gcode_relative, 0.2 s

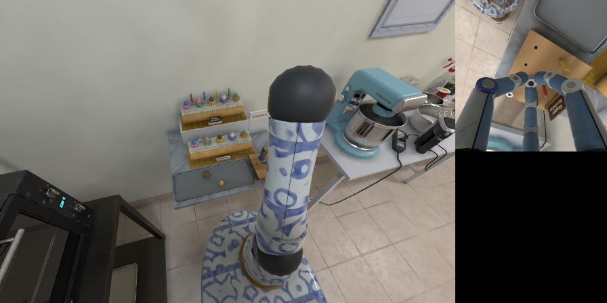R 400 -164 91, 0 0 -100, 100 0 0, 11, tips 0 -14 146, 12 6 147, -12 6 146. Base. Head -14 51. Camera 14 132 723, 61 -16 -78, -25 -97 0

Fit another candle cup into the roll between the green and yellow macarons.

G91 G1 X21.1 Y21.6 Z33.7 A0.0 B0.0 C0.0 S0.0
